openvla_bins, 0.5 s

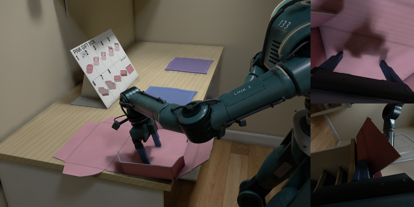R 179 107 1148, -68 32 -66, 1 -90 -44, 0. L -9 168 1067, 32 89 33, 30 -43 85, 110. Base. Camera 1441, -2 -90 -44

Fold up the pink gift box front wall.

114 119 128 128 128 128 0 128 128 128 128 128 128 255 128 128 128
